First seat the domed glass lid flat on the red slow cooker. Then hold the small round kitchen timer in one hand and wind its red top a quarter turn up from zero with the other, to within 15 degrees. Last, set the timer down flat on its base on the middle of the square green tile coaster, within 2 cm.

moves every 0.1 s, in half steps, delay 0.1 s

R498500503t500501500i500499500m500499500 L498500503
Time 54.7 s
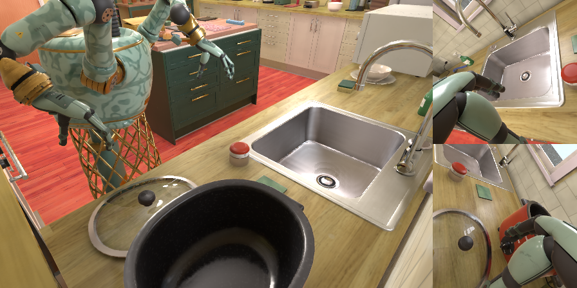C534 R435573360500600500600500491080t513490603i518589604m503590605e438515403 L499572451500600500400500509081t513510603i518411604m503411605e462520509

R505502496500508496500t500509501i500491501m500491500
R515504488501520487500t500511501i500488501m500488500
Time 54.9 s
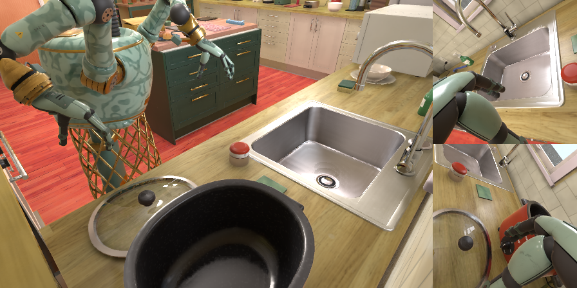C534 R435573359501600500599499488080t513492604i518586605m503587605e438515403 L499572451500600500400500509081t513510603i518411604m503411605e463520509

R522504483502526482500t500507501i500494501m500489500
R524506480502528482500t500505500i500496500m500495500
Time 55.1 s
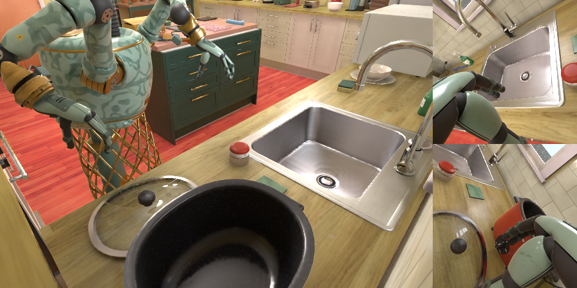C534 R438573357508600501597492479067t513499605i518579606m503579605e438516402 L499572451500600500400500509081t513510603i518411604m503411605e463520509

R524508480503530481500t500504500m500499500
R523508482503530480500t500514500i500491500m500498500
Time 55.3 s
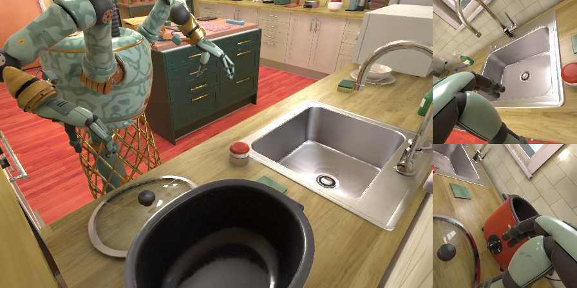C534 R442574354515599501593486467063t513501605i518577606m503577605e438516401 L499572451500600500400500509081t513510603i518411604m503411605e463520509

R522508483501530479500t500504500i500499500
R522508483501530479500t500498500i500501500m500499500
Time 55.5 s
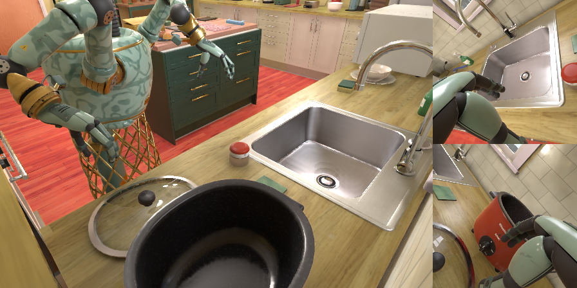C534 R445575352523597499588479457054t513508605i518573606m503576605e439516401 L499572451500600500400500509081t513510603i518411604m503411605e463520509

R521506485503530480500
R523508486503530481500m500501500
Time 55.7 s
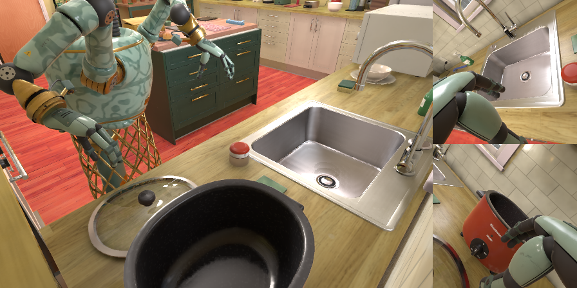C534 R448576350530595498580474446059t513504605i518576606m503576605e439517401 L499572451500600500400500509081t513510603i518411604m503411605e463520509

R522510488501530479500
R519510488501530479500
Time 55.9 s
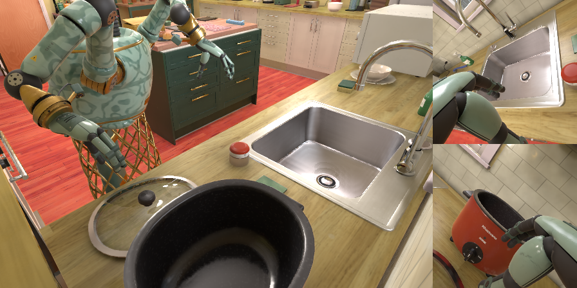C534 R451577348537593494571468437061t513503605i518576606m503576605e440517402 L499572451500600500400500509081t513510603i518411604m503411605e463520509

R519508488503530481500 L496500502
R518508490503530481500
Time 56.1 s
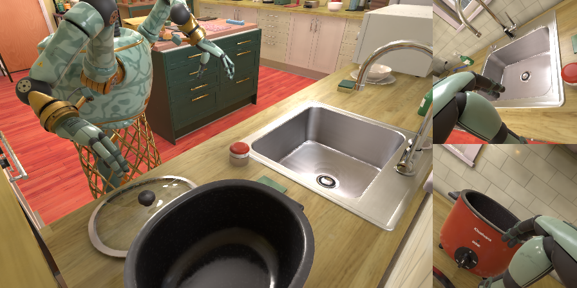C534 R453578346543590491561464429061t513503605i518576606m503577605e440517402 L499572451500600500400500509081t513510603i518411604m503411605e462520509

R519510493503530481500
R518512495503530481500
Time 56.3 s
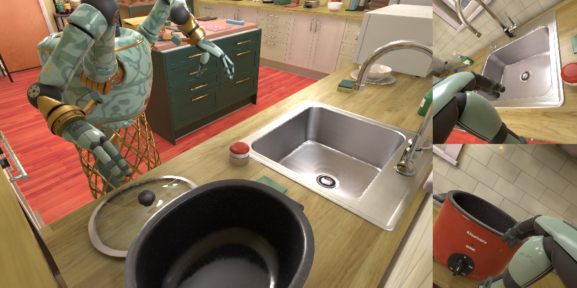C534 R456579345548587487549461422061t513503605i518576606m503577605e441517403 L499572451500600500400500509081t513510603i518411604m503411605e462519509

R515512495500530481500
R514512497500530481500
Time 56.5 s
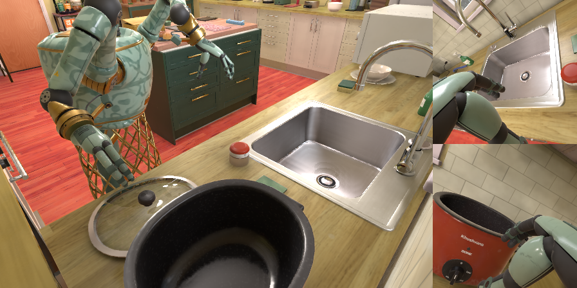C534 R458581344552583481537458417061t513503605i518576606m503577605e443517403 L499572451500600500400500509081t513510603i518411604m503411605e462519509

R514512500503530481500
R514514500503530481500
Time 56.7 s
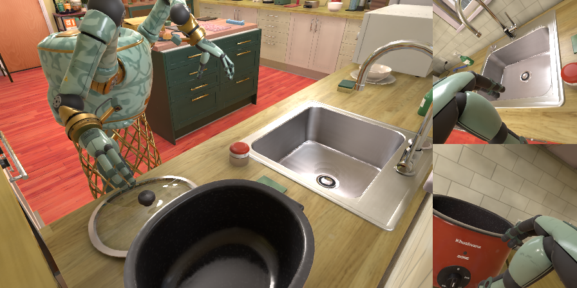C534 R460582343556579476523457413061t513503605i518576606m503577605e444518403 L499572451500600500400500509081t513510603i518411604m503411605e462519509

R512512500503530481500
R511514502503530481500
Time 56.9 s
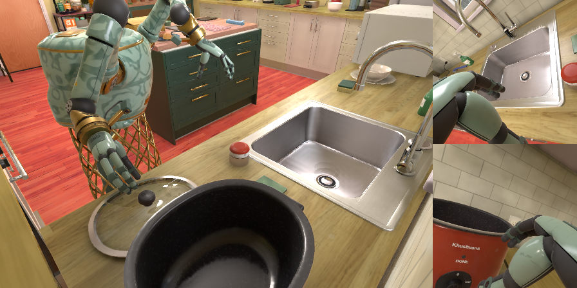C534 R462584343559575470510457410061t513503605i518576606m503577605e446519404 L499572451500600500400500509081t513510603i518411604m503411605e462519509

R511514505501530479500
R507514507501530479500
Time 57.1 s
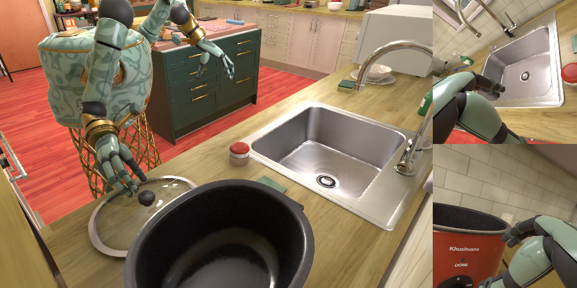C534 R463585343560571463496457410061t513503605i518576606m503577605e449521404 L499572451500600500400500509081t513510603i518411604m503411605e462519509

R505516510503530481500
R504518512503530481500
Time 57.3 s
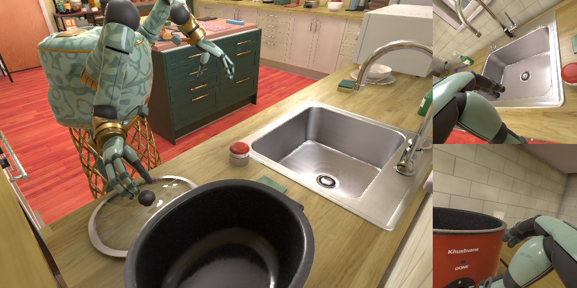C534 R464587343561567457482459411061t513503605i518576606m503577605e452522405 L499572451500600500400500509081t513510603i518411604m503411605e462519509

R503518514503530481500
R502518515503530481500
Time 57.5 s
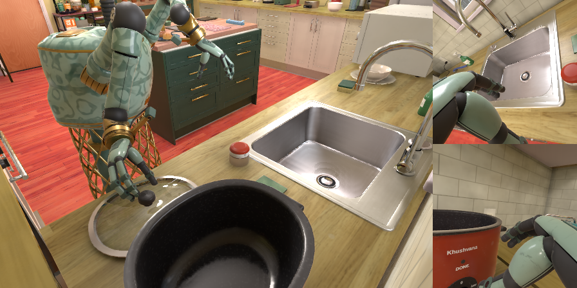C534 R465589344560563451469462413061t513503605i518576606m503577605e454524406 L499572451500600500400500509081t513510603i518411604m503411605e462519509

R500518519503532481500
R498520522504532479500
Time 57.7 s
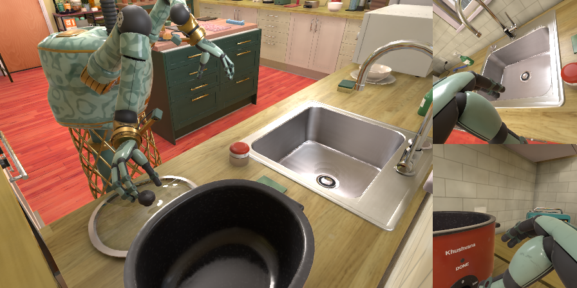C534 R465591346559559444456465417061t513503605i518576606m503577605e457526407 L499572451500600500400500509081t513510603i518411604m503411605e462519509

R496522526502530478500e528522513
R491522530501530479500
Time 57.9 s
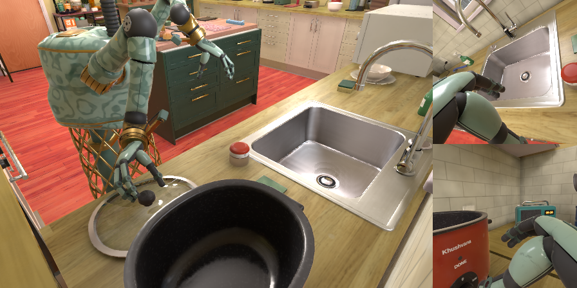C534 R465594348557554438444470423061t513503605i518576606m503577605e460528408 L499572451500600500400500509081t513510603i518411604m503411605e462519509

R489524533502530482500
R487524536504530482500
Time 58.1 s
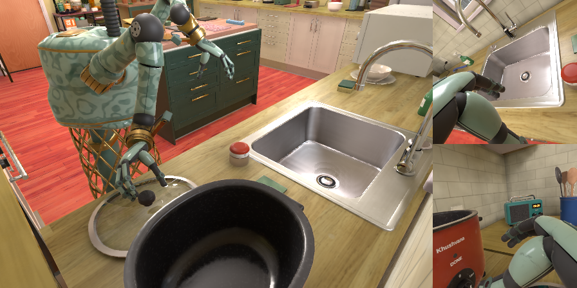C534 R464596352553551432433475430061t513503605i518576606m503577605e462531410 L499572451500600500400500509081t513510603i518411604m503411605e462519509

R482526543503530481500
R478528550503530481500
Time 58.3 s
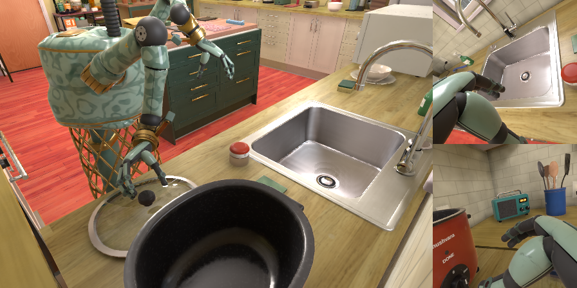C534 R463599356548548427424482438061t513503605i518576606m503577605e464533411 L499572451500600500400500509081t513510603i518411604m503411605e462519509

R475532555503530481500
R471534562503530481500
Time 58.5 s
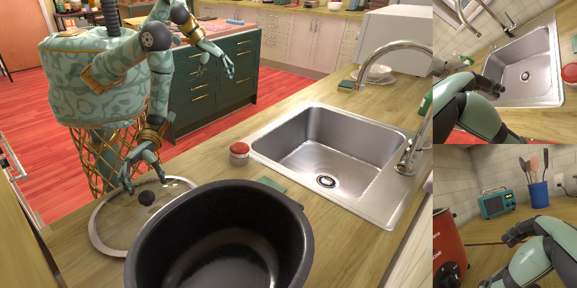C534 R460603362543545422416488447061t513503605i518576606m503577605e466536412 L499572451500600500400500509081t513510603i518411604m503411605e462519509

R466532566504528482500
R464530565503526483500
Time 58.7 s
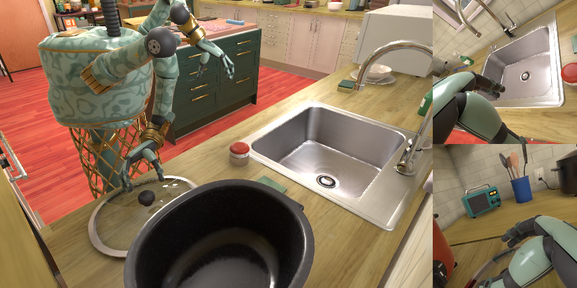C534 R456606369538543418410495456061t513503605i518576606m503577605e468539413 L499572451500600500400500509081t513510603i518411604m503411605e462519509

R473522547502518489500
R487510520
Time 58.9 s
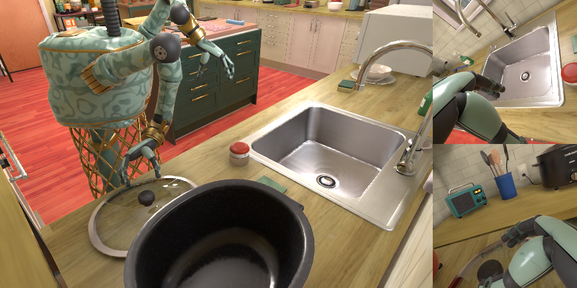C534 R453609375533542416407499463061t513503605i518576606m503577605e470542415 L499572451500600500400500509081t513510603i518411604m503411605e462519509

R495502504
hold
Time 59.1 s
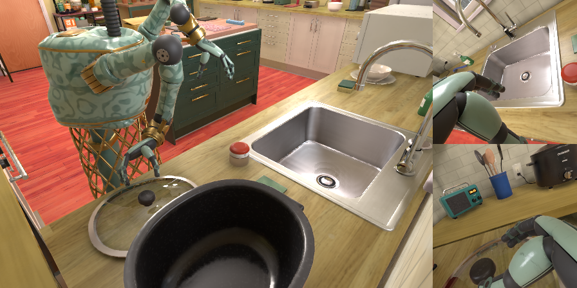C534 R453609375533542416407500463061t513503605i518576606m503577605e470542415 L499572451500600500400500509081t513510603i518411604m503411605e462519508

hold
hold
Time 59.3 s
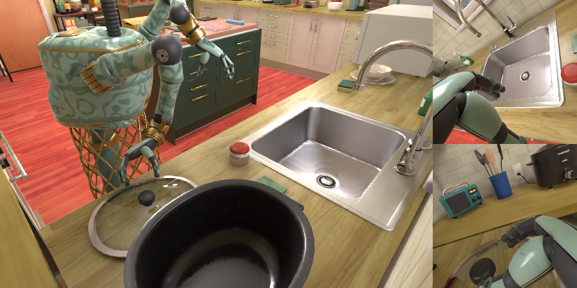C534 R453609375533543416407500463061t513503605i518576606m503577605e470542415 L499572451500600500400500509081t513510603i518411604m503411605e462519508

hold
R497498505
hold
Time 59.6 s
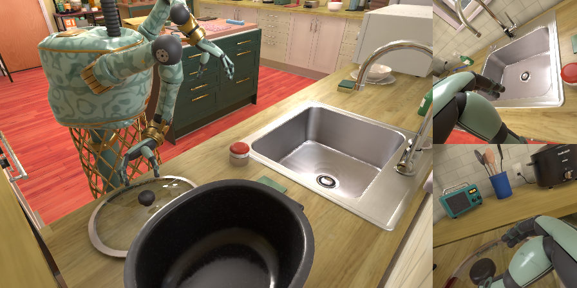C534 R453609375533543416407500463061t513503605i518576606m503577605e470542415 L499572451500600500400500509081t513510603i518411604m503411605e462519509

hold
R498502499
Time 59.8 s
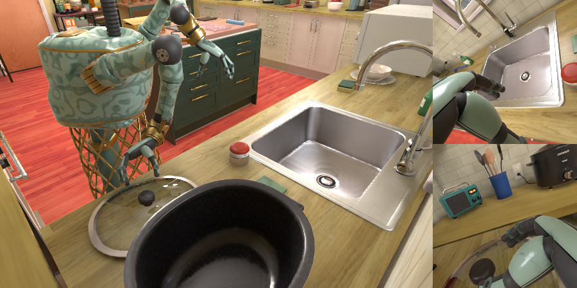C534 R453609375533543416407500463061t513503605i518576606m503577605e470542415 L499572451500600500400500509081t513510603i518411604m503411605e462519508

R504516482
R512530462
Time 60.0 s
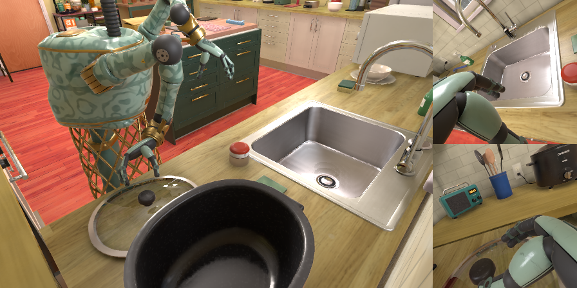C534 R453610374533543416407500463061t513503605i518576606m503577605e470543414 L499572451500600500400500509081t513510603i518411604m503411605e462519508

R515530457
R513524464
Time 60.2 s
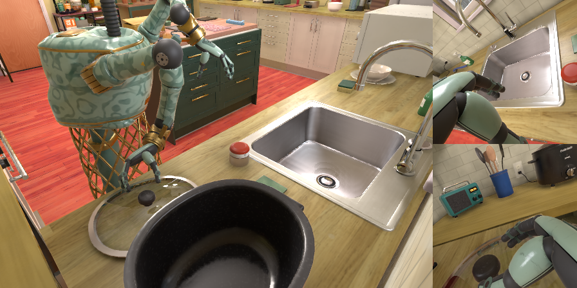C534 R455614369533542416407500464061t513503605i518576606m503577605e470546411 L499572451500600500400500509081t513510603i518411604m503411605e462519508

R507512481499498497500
hold
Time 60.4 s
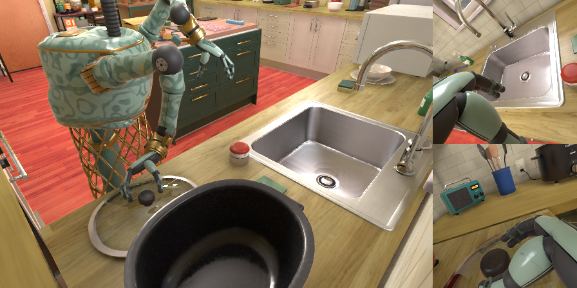C534 R456616365533542416407500464061t513503605i518576606m503577605e470548410 L499572451500600500400500509081t513510603i518411604m503411605e462519509

R497498505500500500500
hold
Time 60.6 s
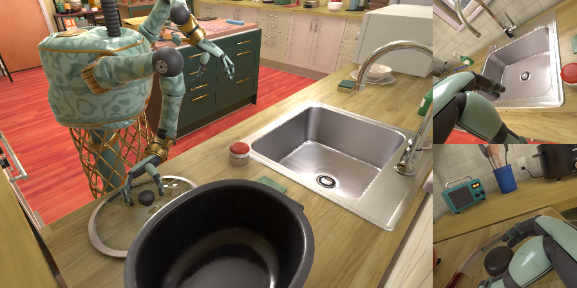C534 R457616365534542416407500463061t513503605i518576606m503577605e470547410 L499572451500600500400500509081t513510603i518411604m503411605e462519509

hold
Rt500503500i500497500m500496500
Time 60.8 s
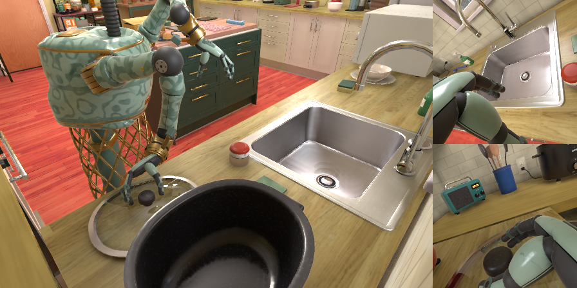C534 R456616365533542416407500463061t513503605i518576606m503577605e470547410 L499572452500600500400500509081t513510603i518411604m503411605e462519509

R498502499t500511500i500489500m500488500
Rt500511500m500488500
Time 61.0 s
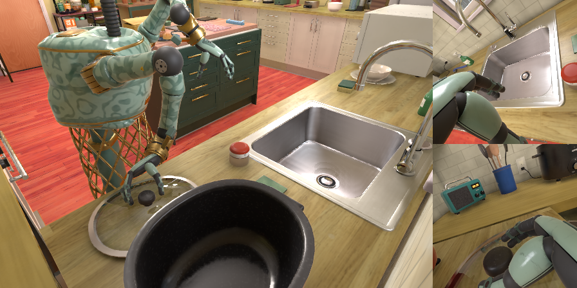C534 R457616365533542416407500463058t513504605i518575606m503575605e470548410 L499572451500600500400500509081t513510603i518411604m503411605e462519508

R499500502t500510500i500490500m500488500
Rt500510500i500488500m500488500
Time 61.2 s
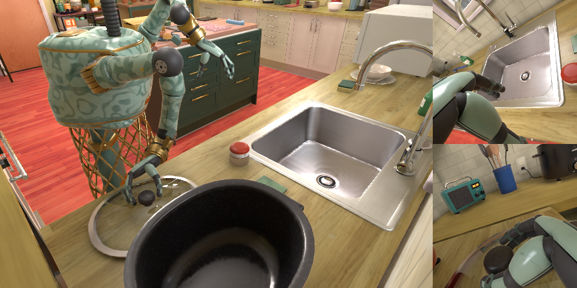C534 R457616365533542416407500463042t513512605i518567606m503566605e470548410 L499572451500600500400500509081t513510603i518411604m503411605e462519509

Rt500498500m500496500
Rt501509499i500495499m500498499
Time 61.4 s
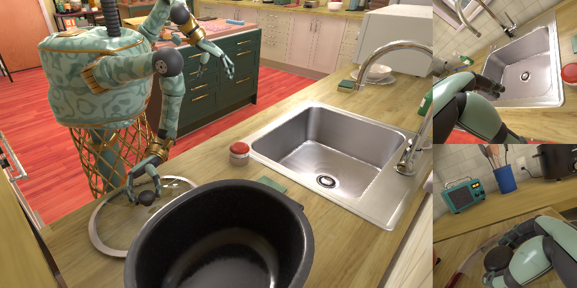C534 R457616365533542416407500463038t513512605i518563606m503562606e470548410 L499572451500600500400500509081t513510603i518411604m503411605e462519509

Rt502522495i499491497m500497498
Rt502528493i499489496m500496497
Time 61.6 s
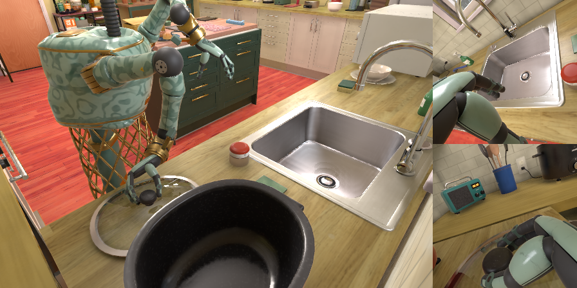C534 R457616365533542416407500463038t513511605i518562606m503562606e470548410 L499572451500600500400500509081t513510603i518411604m503411605e462519509

Rt501520495i499490497m500496498
Rt501521496i500485497m501491498
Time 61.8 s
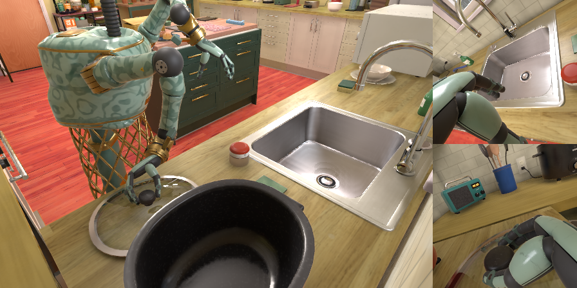C534 R457616365533542416407500463035t513515604i517564605m503563605e470548410 L499572451500600500400500509081t513510603i518411604m503411605e462519509

R496492502t501519496i500484497
R496464502
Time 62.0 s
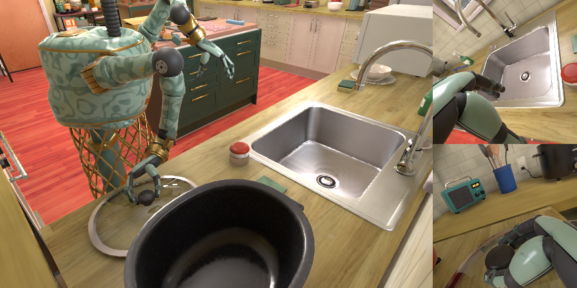C534 R457616365533542416407500463035t513515604i518563605m503562605e470547410 L499572451500600500400500509081t513510603i518411604m503411605e462519509

R498432503t502524494i499483496m501491498
R497406505t505527493i499483496
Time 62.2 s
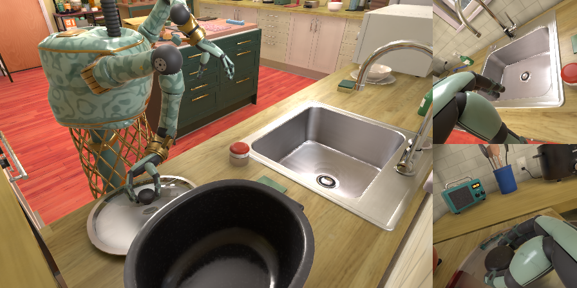C534 R457611365533543416407500463035t510514604i518562605m503561605e468540410 L499572451500600500400500509081t513510603i518411604m503411605e462519509

R496390507t506530491i499481495m501490497
R495384504t507530491
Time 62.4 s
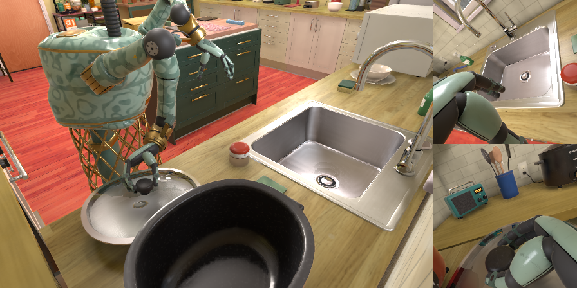C534 R457600365533543416407500463034t510514604i518562605m503561605e461528412 L499572451500600500400500509081t513510603i518411604m503411605e462519509

R496386502
R499390502i498480494
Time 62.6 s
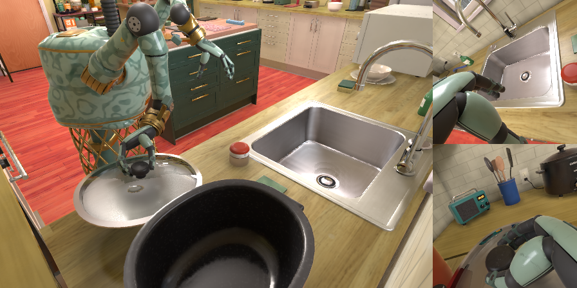C534 R457588365533543416407500463033t510515604i519562605m503560605e450517415 L499572451500600500400500509081t513510603i518411604m503411605e462519509

R500392500
R507402493
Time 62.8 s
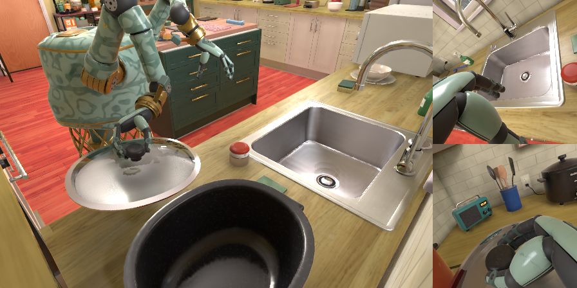C534 R457576365533543416407500463033t511515604i518562605m503560605e438510418 L499572451500600500400500509081t513510603i518411604m503411605e462519509

R515416483499498502500e469482565
R533442462497494501500e522500578
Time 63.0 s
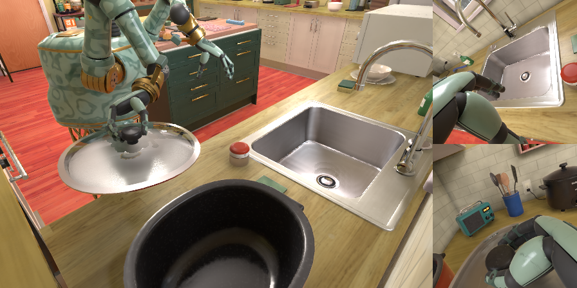C534 R457566363533543416407501463033t511515604i518562605m503559605e433507425 L498572451500600500400500509081t513510603i518411604m503411605e462519509

R556470441497488498500e556518528
R568490425498486499500e559524471
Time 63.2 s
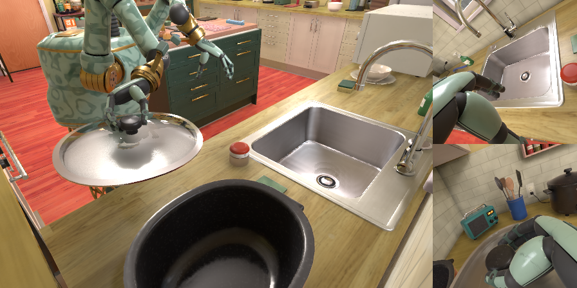C534 R462561358536542417408500461033t511515604i518562605m503559605e438509429 L498572451500600500400500509081t513510603i518411604m503411605e462519509

R569500416500486500500e552528440
R565502416500486500500t507529491
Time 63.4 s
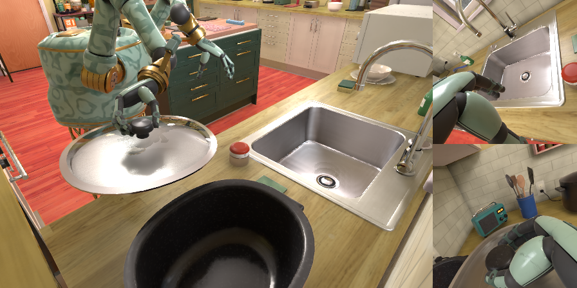C534 R471560349540542419410500456033t511515604i518562605m503559605e443511423 L499573452500600500400500509081t513510603i518411604m503411605e462520508

R563500419498486499500
R563498422498488499500
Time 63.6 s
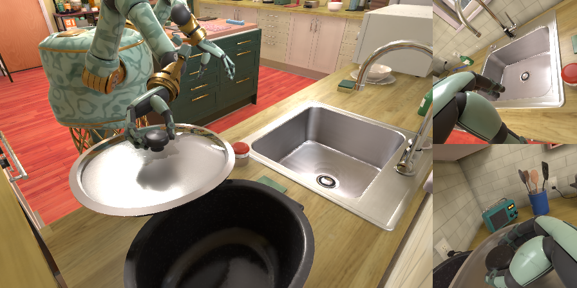C534 R479561339544543421412501452033t512515604i518562605m503559605e447514416 L499573451500600500400500509081t513510603i518411604m503411605e462519509

R566498425498488499500
R566502425500486500500
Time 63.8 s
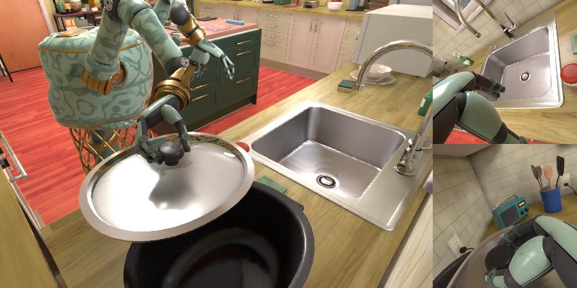C534 R486560330547543423414501448033t513515604i518562605m503559605e450519409 L499572451500600500400500509081t513510603i518411604m503411605e462519509

R565508423499488502500m500493498
R554516432498492499500
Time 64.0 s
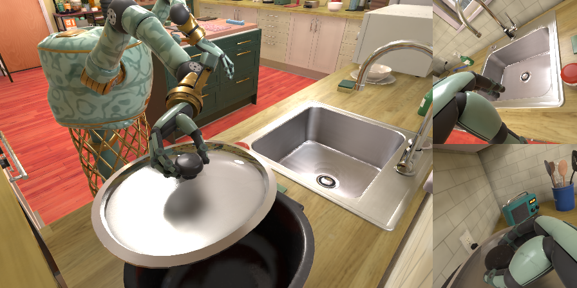C534 R495561321551543425417500444033t513515604i518562605m503559605e454527401 L499572451500600500400500509081t513510603i518411604m503411605e462519509

R536524450
R515520472498498499500
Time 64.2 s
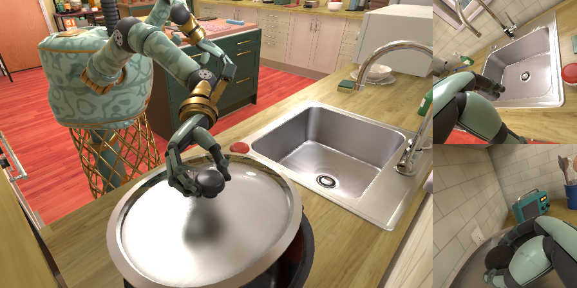C534 R501563314552543426418500442033t513515604i518562605m502559605e457536396 L499572451500600500400500509081t513510603i518411604m503411605e462519509

R499508494
R491500506
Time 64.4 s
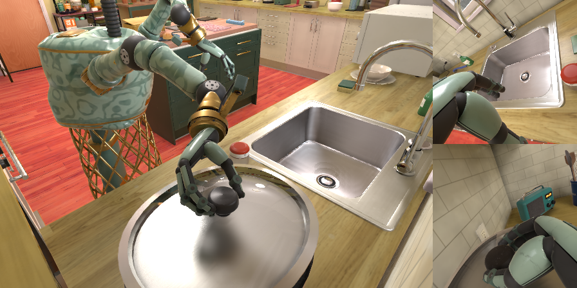C534 R503565310553543426419500442033t513515604i517563605m502559605e458538395 L499573451500600500400500509081t513510603i518411604m503411605e462519510

hold
hold
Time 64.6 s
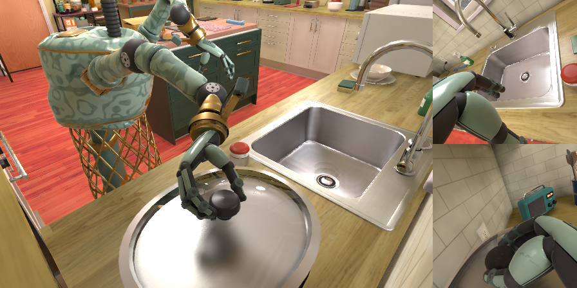C534 R503565311553542426419500442033t513515604i517563605m502559605e458539395 L499572451500600500400500509081t513510603i518411604m503411605e462519510

R491506506
R491514504
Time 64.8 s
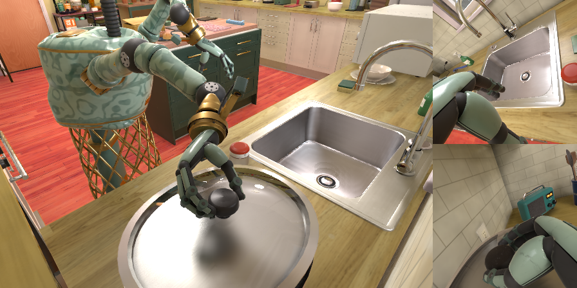C534 R503565311553542426419500442033t513515604i517563605m502559605e458539394 L499572451500600500400500509081t513510603i518411604m503411605e462519509

R491518504501498498500
R491518504
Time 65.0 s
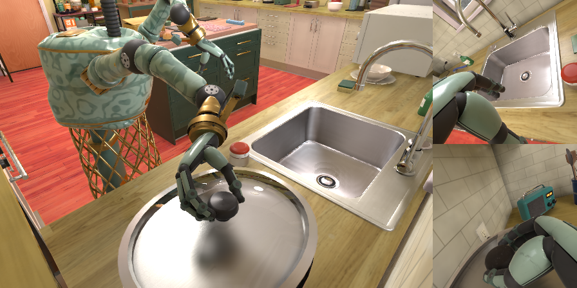C534 R503567310553542426419500442033t513515604i517563605m502559605e458539394 L499572451500600500400500509081t513510603i518411604m503411605e462519509

R490518505501500498500t503529491
R490518508
